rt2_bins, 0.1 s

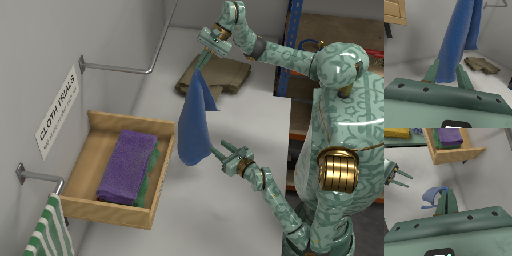R 536 -84 493, 45 45 -77, 88 -11 45, 2. L 438 45 244, 77 -63 -9, -63 -77 -1, 41. Base. Camera 310 1206 1566, 13 -68 -72, -98 -19 0

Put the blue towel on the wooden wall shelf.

0 128 128 128 128 128 128 253 128 125 132 130 132 126 161 128 128 128
